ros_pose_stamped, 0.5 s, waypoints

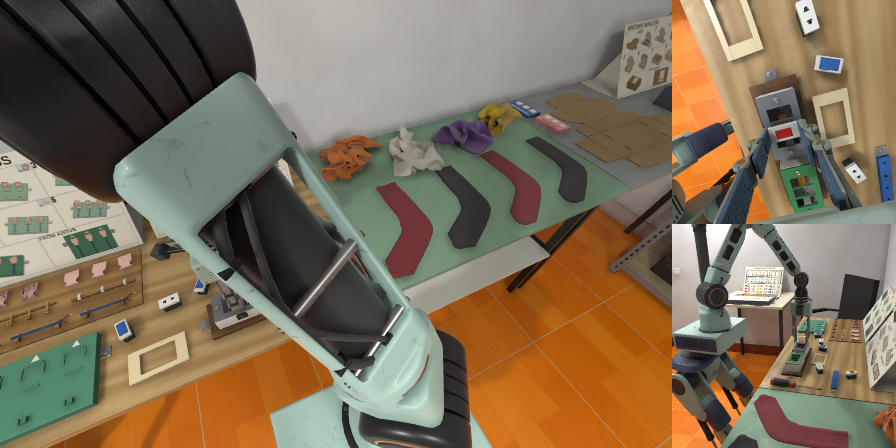R 371 193 92, 0 0 -100, 100 2 0, 43. Base. Camera -8 106 687, 60 -25 -76, -38 -93 0
pose: {position: {x: 0.3708, y: 0.1927, z: 0.0924}, orientation: {x: 0.701, y: 0.713, z: 0.000, w: 0.000}}
gripper: {position: 0.0425}
base: {forward: 0.0000, left: 0.0000, turn_left: 0.000}

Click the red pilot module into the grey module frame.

pose: {position: {x: 0.3707, y: 0.1928, z: 0.0701}, orientation: {x: 0.700, y: 0.715, z: 0.001, w: 0.000}}
gripper: {position: 0.0334}
